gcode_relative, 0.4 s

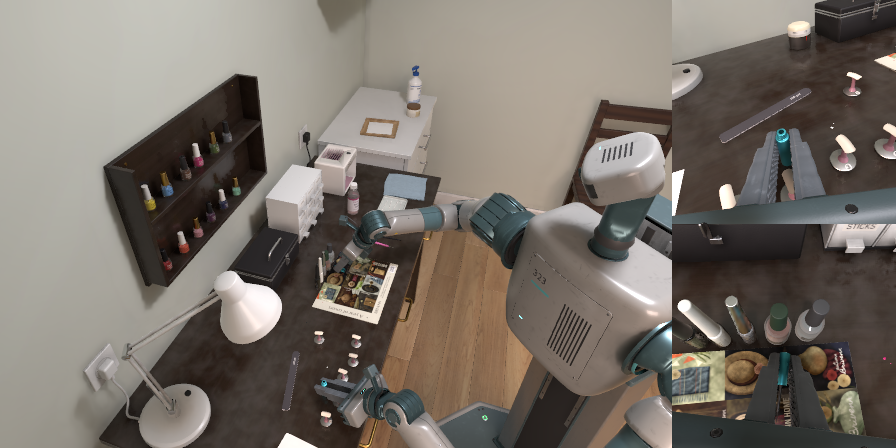R 279 -658 20, 26 -39 -88, -84 -54 -1, 12. L 520 -265 31, 39 -78 -48, -89 -45 0, 15. Camera 788 361 1094, -34 -71 -62, -90 44 0

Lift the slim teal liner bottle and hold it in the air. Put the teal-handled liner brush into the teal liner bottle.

T1 G91 G1 X-3.2 Y4.3 Z32.6 A0.0 B0.0 C0.0 S7.4
T2 G91 G1 X0.4 Y0.4 Z6.5 A0.0 B0.0 C0.0 S9.0
